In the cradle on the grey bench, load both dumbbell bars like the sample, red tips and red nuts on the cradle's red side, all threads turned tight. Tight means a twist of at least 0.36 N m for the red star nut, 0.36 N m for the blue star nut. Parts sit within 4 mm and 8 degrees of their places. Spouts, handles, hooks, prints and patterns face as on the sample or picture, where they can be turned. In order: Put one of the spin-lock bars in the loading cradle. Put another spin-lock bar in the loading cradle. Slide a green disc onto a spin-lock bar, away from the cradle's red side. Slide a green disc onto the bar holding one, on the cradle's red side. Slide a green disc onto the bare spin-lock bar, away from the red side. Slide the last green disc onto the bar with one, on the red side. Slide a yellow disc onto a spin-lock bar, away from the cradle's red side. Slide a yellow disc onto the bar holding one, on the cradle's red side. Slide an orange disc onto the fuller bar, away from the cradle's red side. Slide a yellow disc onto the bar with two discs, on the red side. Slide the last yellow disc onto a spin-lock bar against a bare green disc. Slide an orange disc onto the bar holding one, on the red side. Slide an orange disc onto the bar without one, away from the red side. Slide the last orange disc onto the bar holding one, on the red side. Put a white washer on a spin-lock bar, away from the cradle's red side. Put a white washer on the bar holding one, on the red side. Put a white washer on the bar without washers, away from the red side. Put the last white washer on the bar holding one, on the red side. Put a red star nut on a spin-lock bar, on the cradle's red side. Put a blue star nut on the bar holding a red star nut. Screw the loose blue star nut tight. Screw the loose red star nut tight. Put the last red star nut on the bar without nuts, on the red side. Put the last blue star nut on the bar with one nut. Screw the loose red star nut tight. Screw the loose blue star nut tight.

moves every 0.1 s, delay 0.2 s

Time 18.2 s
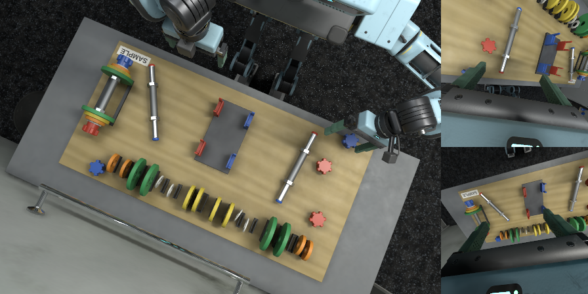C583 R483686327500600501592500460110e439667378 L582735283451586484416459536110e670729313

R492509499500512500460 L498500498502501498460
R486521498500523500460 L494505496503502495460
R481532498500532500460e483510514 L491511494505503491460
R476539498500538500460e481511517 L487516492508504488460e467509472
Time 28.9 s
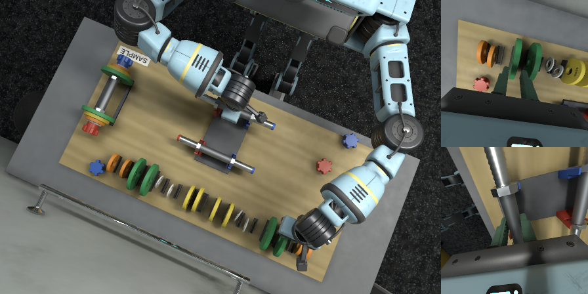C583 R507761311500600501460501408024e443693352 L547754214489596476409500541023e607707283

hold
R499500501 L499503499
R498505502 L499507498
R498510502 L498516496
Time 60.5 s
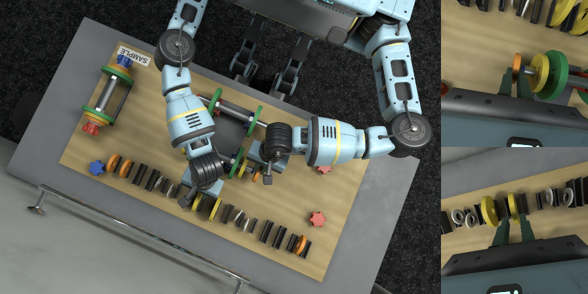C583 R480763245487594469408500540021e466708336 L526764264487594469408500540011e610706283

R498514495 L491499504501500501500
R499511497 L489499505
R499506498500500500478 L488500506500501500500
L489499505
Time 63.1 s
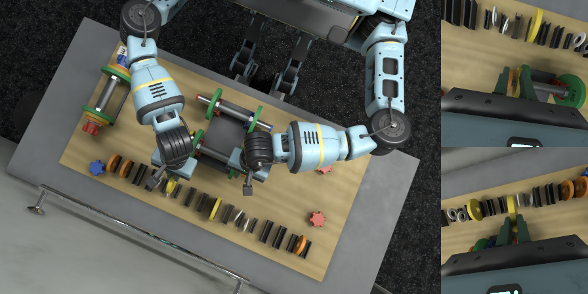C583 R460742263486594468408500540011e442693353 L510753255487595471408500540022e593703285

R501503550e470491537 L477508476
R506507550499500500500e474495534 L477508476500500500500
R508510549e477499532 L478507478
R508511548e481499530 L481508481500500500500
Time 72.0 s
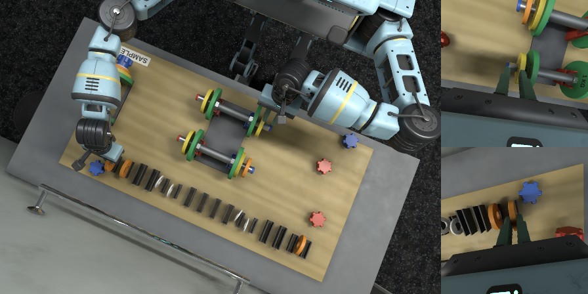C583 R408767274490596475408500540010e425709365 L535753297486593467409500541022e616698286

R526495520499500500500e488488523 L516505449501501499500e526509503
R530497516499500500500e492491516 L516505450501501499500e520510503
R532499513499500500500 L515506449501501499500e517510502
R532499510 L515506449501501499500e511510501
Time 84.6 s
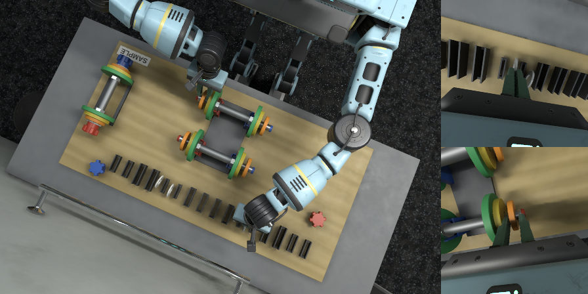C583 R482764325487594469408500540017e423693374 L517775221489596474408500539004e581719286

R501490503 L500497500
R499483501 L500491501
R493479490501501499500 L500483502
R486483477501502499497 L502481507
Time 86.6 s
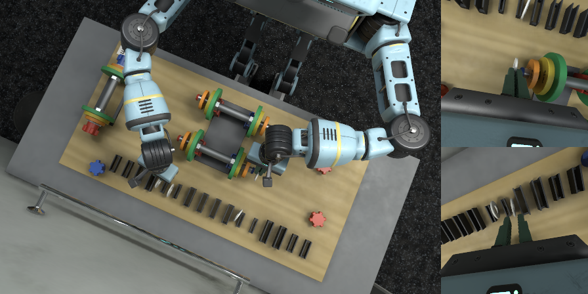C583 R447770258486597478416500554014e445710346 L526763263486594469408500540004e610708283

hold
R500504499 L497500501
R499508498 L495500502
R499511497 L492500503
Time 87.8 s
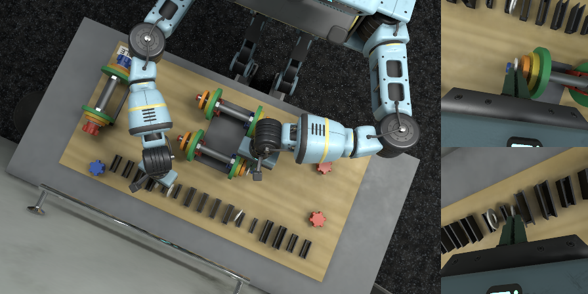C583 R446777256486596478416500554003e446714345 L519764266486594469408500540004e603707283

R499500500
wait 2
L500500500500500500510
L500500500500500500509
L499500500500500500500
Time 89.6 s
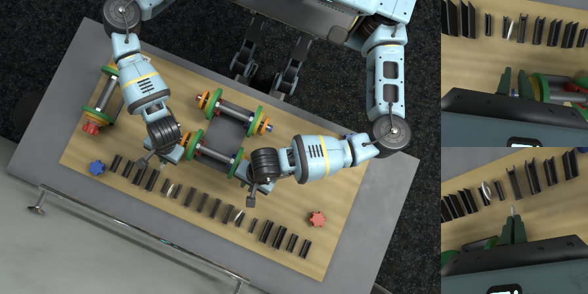C583 R453766277486595473412500547003e428702363 L516763246485596475415500553016e596710283

R512498529500496500500 L493512471500505499500
R509502517500497500500 L496511484
R505502507 L498506493500501500500
R502500502 L499502498
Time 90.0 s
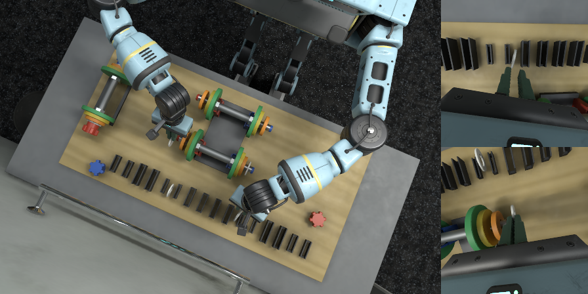C583 R459765292487594470409500541003e422699372 L512768231484596479420500560016e586715285

hold
hold
R502500498 L500503499
R505501497 L499507498
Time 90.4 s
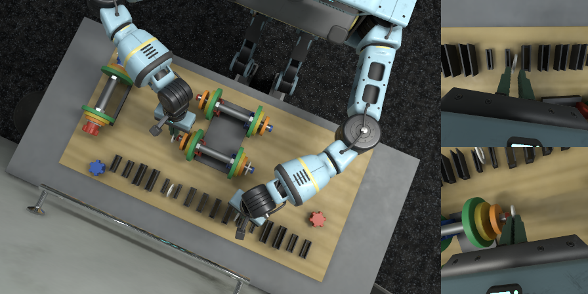C583 R460765294487594470408501540003e422699372 L512769230484596479420500561016e585716285

R507501497 L499510498
R508500496 L498511498
R510500496 L498510498
R512500495500500500500 L498508499500500500484
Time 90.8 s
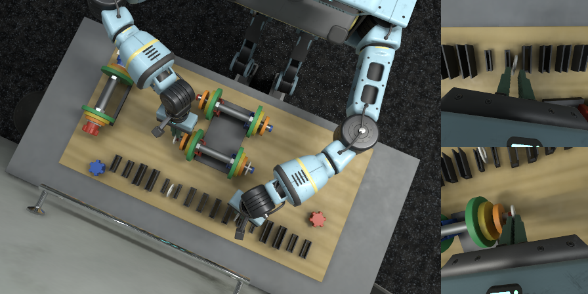C583 R462765292487594470408501540003e424699369 L512772229484596479420500560016e584718285

R509501496 L500505499
R505500498
R502500499
hold
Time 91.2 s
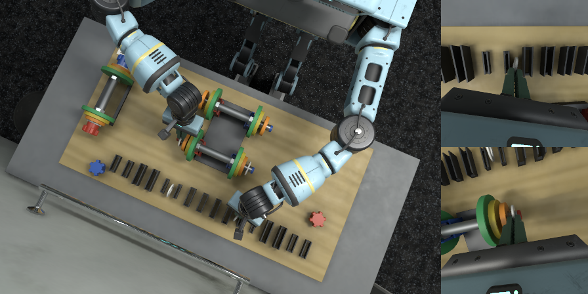C583 R466765291487594470408500540003e426699367 L511775229484596479420500560004e583719285

hold
R500501500500500500510
R500500500500500500509 L500501499500500500500
hold
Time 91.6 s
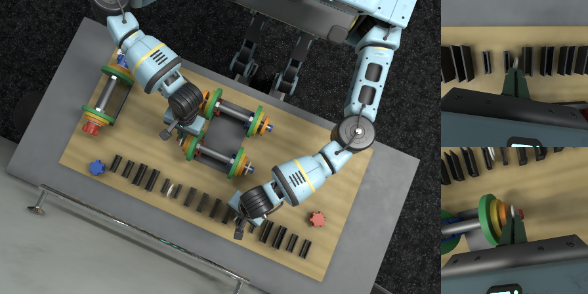C583 R466765291487594470409500541013e426699367 L511775229484596478420500560004e583719285

hold
L500500500
R502497500 L500494500
R502492501 L501486501
R502484502 L506479511499499500500
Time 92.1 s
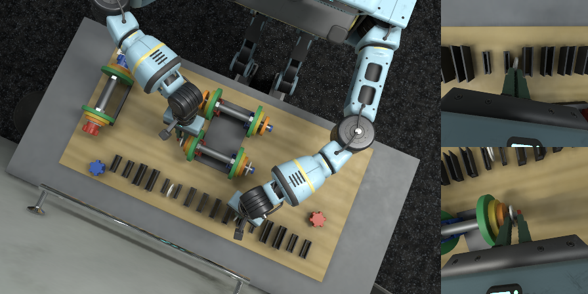C583 R466765291487594470409500540013e426699367 L511775229484596479420500560004e583719285

R501479500500500500503 L511478524499497501500
R498481489e506491496 L517483534500496501500e538484493
R494488476501501499500e511495488 L520488540500496500500e537485495
R491496469502501499500 L521491543500496500500e536488498
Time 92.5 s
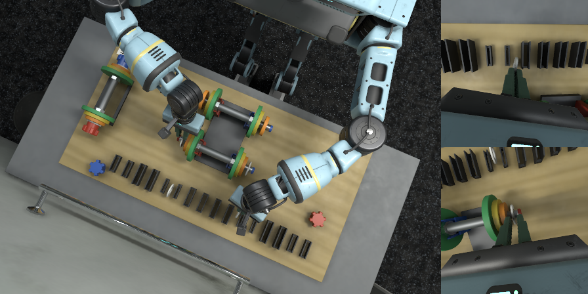C583 R466758290487594470408500540012e427696367 L514766236483596476419500558004e595713283

R491502467501501499500 L521490544500496501500e533488499
R491507467501501499500 L522490546500495500500e528490501
R491509467 L522490546500495500500e525489503
R491512468501501500500 L521492546500496500500
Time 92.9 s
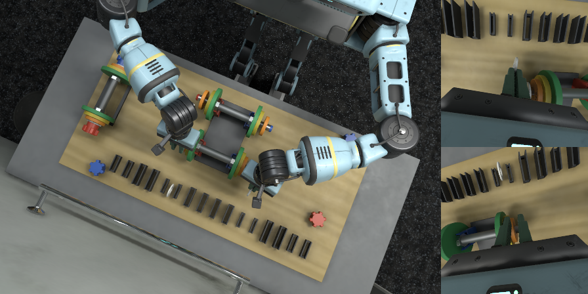C583 R463757277488595472409501542015e434698358 L524762255484595474415500553004e610707283

R491514469502501500500 L521494546500496500500
R492512468 L520495546499495501500
R493515470501501499500 L520501547499495501500
R493515474 L518507545500495500500e507496501
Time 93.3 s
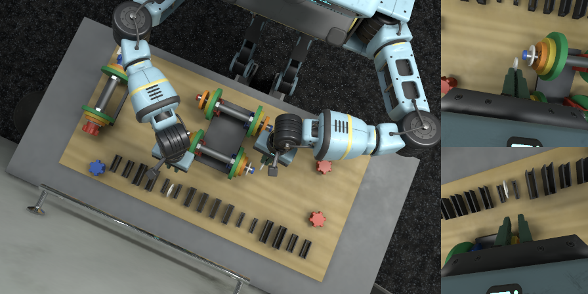C583 R459763262488596475410500543015e443705348 L533758275485595471412500547004e618704284

R494515478 L516511542500496500500e499496501
R495512486 L510512532500497500500
R497510494 L504511520500498500500
R498505498 L500506509
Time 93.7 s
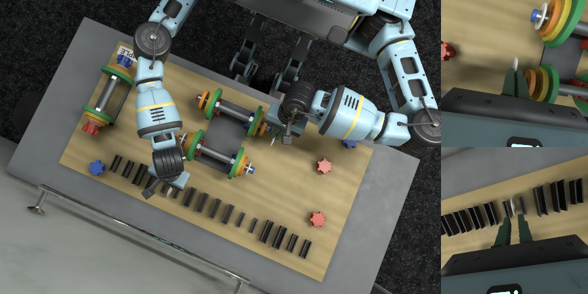C583 R456769252489596476410501544015e454712341 L540761294486594469409500541004e619703285

hold
hold
hold
R500503499501501500500 L498500501
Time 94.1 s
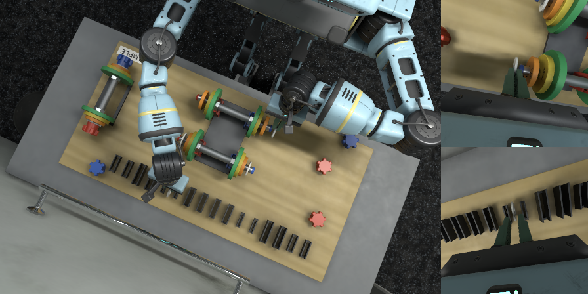C583 R456771251489596476410500544015e454712341 L540764298487594469408500540004e618704284

R500507497 L495500502
R500511497 L493500503
R498511497 L491500504
R498510498 L490500505
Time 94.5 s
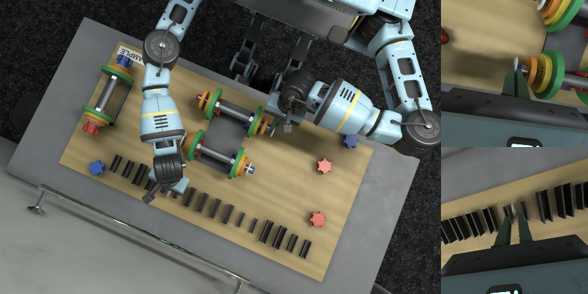C583 R456774250489597477410500544015e456714339 L539764299487594469408500540004e616704284

R499508498500500500485 L490500505
L492500504
L494500502
hold
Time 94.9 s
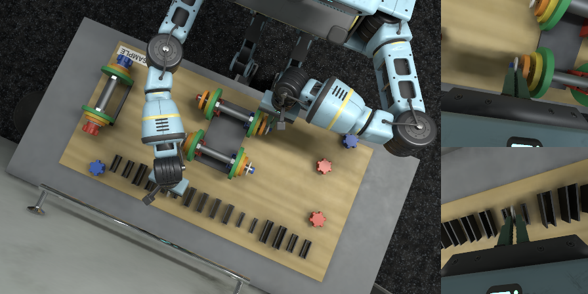C583 R455777249489597477410500544004e458717338 L535764301487594469408501540004e610703284

hold
hold
L500500500500501500510
L500500500500501500509
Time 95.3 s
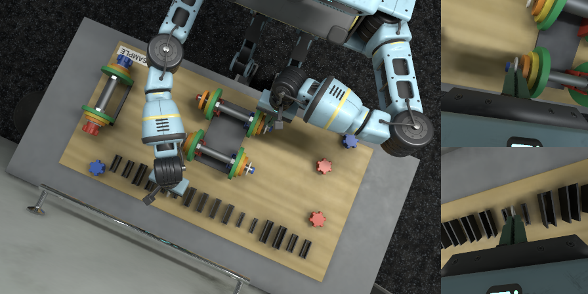C583 R455777249489597477410500544003e458717338 L534764301487594469408500540004e610704284

hold
hold
R500496500 L499498502
R500488500 L500494503
R502477505 L504488503501502500500
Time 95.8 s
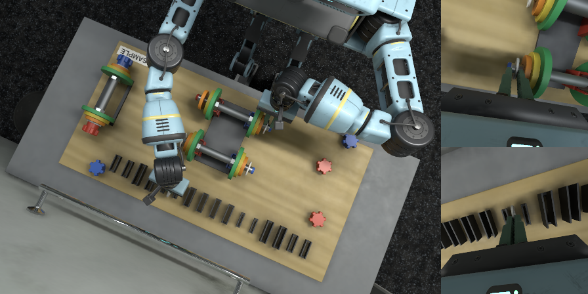C583 R455777249489597477410500544003e458716338 L534764301487594469408501540012e610703284

R505468513499500501500 L509483501501504499500
R509463522 L517488495501509496500
R513463529499499500500 L524499486502516493500e531499504
R515464534 L529506479503520492500
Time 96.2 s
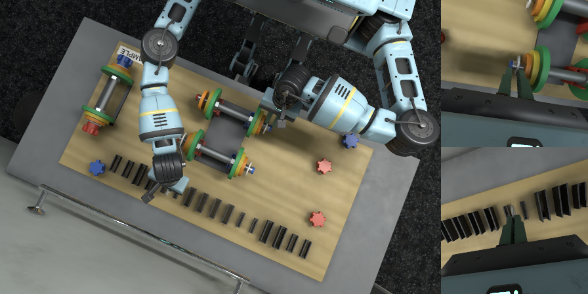C583 R456765253487596476410499544003e450707343 L537758301487595470411502545013e615701285

R516467539500499500500 L530508477503521492500
R515475544500499500500 L530510478504521492540
R513483549e474480533 L529509478504521493540
R510493552500500500500e475485533 L529509478503521493540
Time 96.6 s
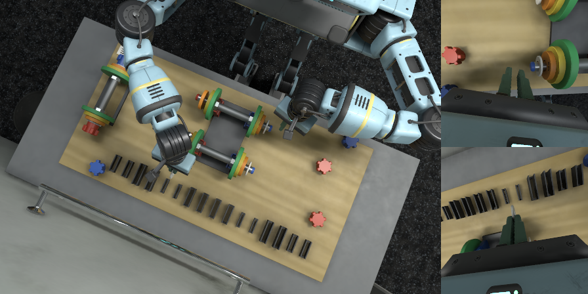C583 R463750269487596474410499543003e438695355 L550761292490597478428508569014e632705287

R509503553499499500500e475492533 L529508478503521494538
R508509552e477498531 L529508478504522494500
R508513552e480500529 L529509478505522494500
R508516550500500500500e482502527 L529509479505522495500
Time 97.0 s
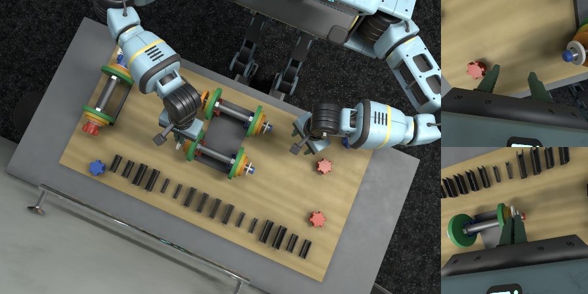C583 R467748292487595472409500542003e427691370 L563765283494599487455509589073e644709292

R509519550e484505524 L529508478504522496500
R510523548500499500500e487507520 L527508480504520496500
R510526544499499500500e489508517 L525508482504518497500
R509523535 L518508486503514498500
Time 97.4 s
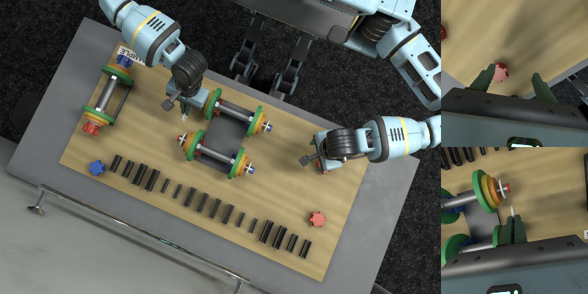C583 R470755314487595471409500542003e419693381 L576768273498600496487504599074e652712296

R508517522 L510508492502507499500
R505511511 L503506497500503499500
hold
L500501500500500500500
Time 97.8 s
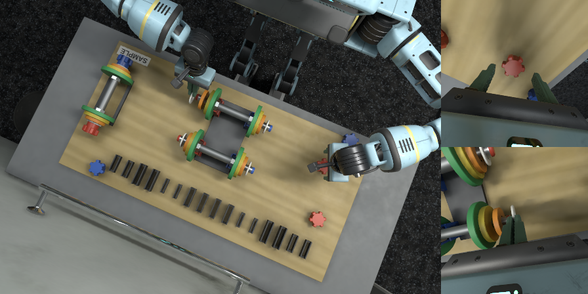C583 R474764327487594470409501541003e417696383 L582772268500600501504499600074e654714297

R500500500500500501500
L500500500
hold
R501500499 L499502501
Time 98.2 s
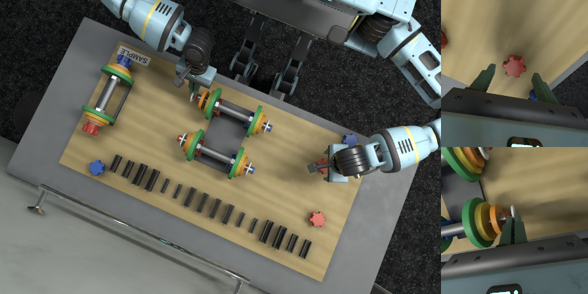C583 R474765328486594470409500541003e418696383 L583772268500600500504500600074e654714297

R503500498500499500500 L499505501
R506500497 L500509500500500499500
R508500496 L500513499
R509500495 L500515500
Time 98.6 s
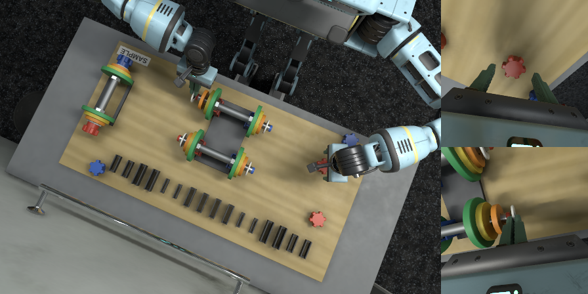C583 R475765327486594470408500540003e418696381 L582774269500600500504500600074e653715297

R511500495 L501516500
R511500495 L501514500
R507500497 L500510500
R503500499 L500506500
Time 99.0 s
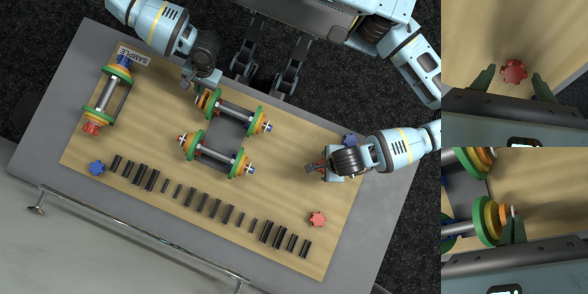C583 R480765325486594470408499540003e421695376 L582781268501600500504500600074e653717296

hold
R501500500 L500500500
L500500500500500500460
L500500500500500500460
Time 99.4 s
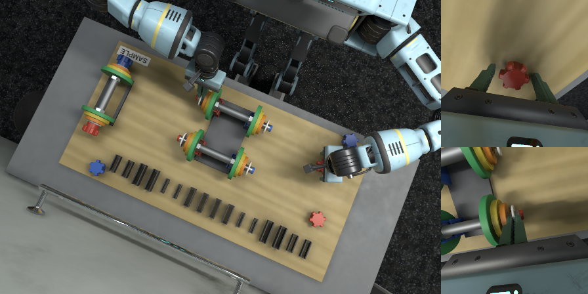C583 R481765325486594470408500540003e422695375 L582783268501600500504500600074e653718296

L500500500500500500460
L500500500500500500460
L500500500500500500490
L500500500500500500490
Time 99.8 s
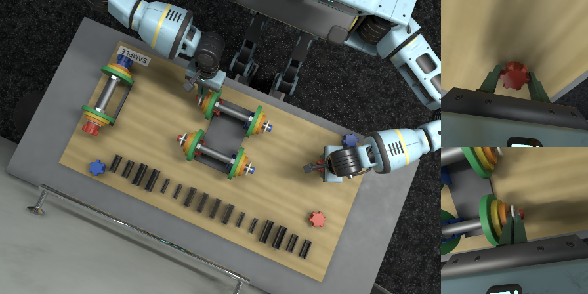C583 R481765325486594470408500540003e422695375 L582783268501600500504500600053e653718296

L500500500500500500490
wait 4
R500500500500500500510
R500500500500500500509
hold
hold
R502498500 L500495500
